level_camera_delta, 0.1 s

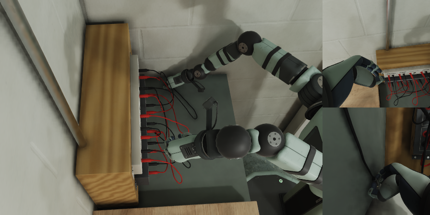R 30 1362 913, -31 82 48, -89 -7 -45, 4, tips 14 28 90, 15 52 92, 5 36 62, -8 34 56. L 34 776 356, -8 79 60, 90 -20 39, 9, tips 13 -29 105, 18 -50 105, 3 -50 105, -10 -51 102. Base. Camera 1363, -1 87 50, 100 1 0

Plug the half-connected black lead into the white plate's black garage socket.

R501504501500500499501t501497501i500499500m500500500r500500500 L499500501500500500501t500500500i500499500m500500500r500499500 B500500500
